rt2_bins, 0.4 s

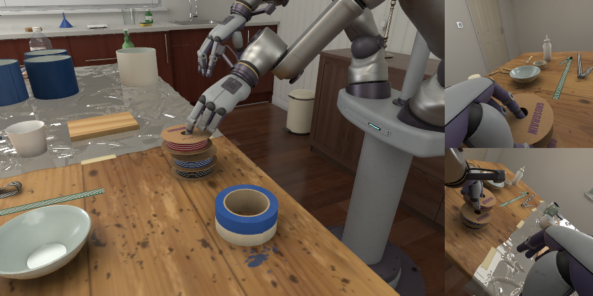R 609 0 185, 0 0 -100, 92 38 0, 106, tips 16 -12 136, 28 115 137, 5 116 138, -18 116 134. L 722 256 102, 46 -13 -88, -50 -85 -14, 9, tips 16 -27 137, 24 -73 138, 5 -31 80, -11 -28 71. Camera 770 892 378, -15 -88 -45, -99 17 -1

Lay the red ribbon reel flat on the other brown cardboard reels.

0 128 128 128 128 128 128 0 128 128 128 128 128 128 128 128 128 128 128 128 119 111 122 129 128 129 255 128 128 128 128 128 128 128 127 127 128 128 128
